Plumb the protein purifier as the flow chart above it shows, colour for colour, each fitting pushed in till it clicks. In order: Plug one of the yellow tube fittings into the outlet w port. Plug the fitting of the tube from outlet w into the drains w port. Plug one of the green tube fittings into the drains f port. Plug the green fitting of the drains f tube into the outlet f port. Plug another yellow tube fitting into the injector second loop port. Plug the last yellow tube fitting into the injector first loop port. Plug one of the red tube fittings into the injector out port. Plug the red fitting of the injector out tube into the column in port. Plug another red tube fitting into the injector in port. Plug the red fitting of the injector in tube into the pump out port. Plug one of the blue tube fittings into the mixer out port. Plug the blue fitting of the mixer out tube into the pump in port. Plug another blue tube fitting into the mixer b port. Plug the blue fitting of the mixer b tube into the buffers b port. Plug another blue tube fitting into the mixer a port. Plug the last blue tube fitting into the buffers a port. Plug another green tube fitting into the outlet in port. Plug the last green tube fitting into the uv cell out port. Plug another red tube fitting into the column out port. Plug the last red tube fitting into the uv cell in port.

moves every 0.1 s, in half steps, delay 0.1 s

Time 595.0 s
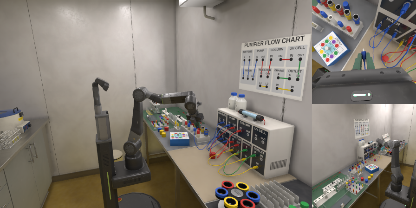C514 R573621567533587537575500434013e469559583

R583466538500556500500
R583470538500554500500
R581478536501550498500
R572492531501538498500
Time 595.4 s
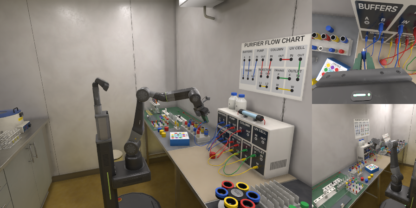C514 R591614575544587521543500409013e474560586

R561506526501526498500
R545512517500514500500
R530514511500506500500
R515510504
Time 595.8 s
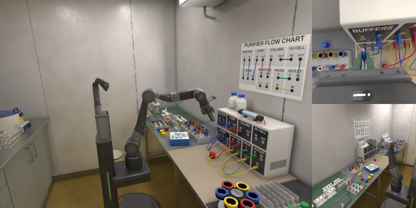C514 R604616580547587513527500404013e483563589

R506504502
R500500500501500498500
hold
hold
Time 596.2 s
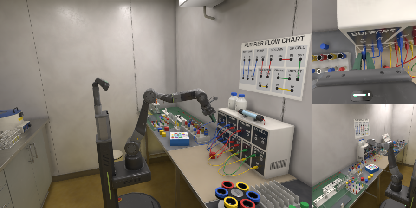C514 R605617580548587513526500403013e486564589

hold
hold
hold
R496496501
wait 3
R506500502499500502500
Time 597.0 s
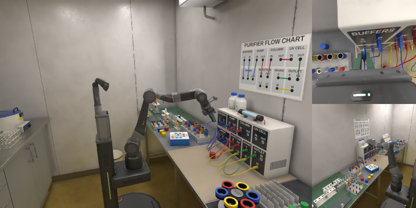C514 R605617580548587513526500404013e485564589

R516502502
R521502506
R519498505
R517498507
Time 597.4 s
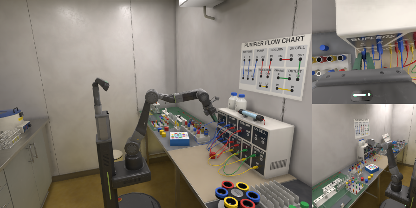C514 R609618581547587513526500403013e489566589

R515498506
R513498504
R512500503
R515500504499502496500
